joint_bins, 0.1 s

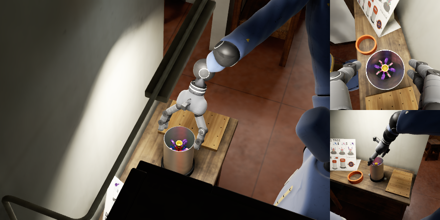R joints 148 35 -121 127 -31 33 -155, 565 33 191, 5 49 -87, 99 -11 0, 126, tips 0 -75 177, 15 73 178, -15 74 178. Torso joints 457. Camera 110 1013 1655, 30 -56 -78, -87 -49 2

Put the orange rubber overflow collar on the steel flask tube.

128 128 128 128 128 128 128 211 128 128 128 128 128 128 128 128 128 128
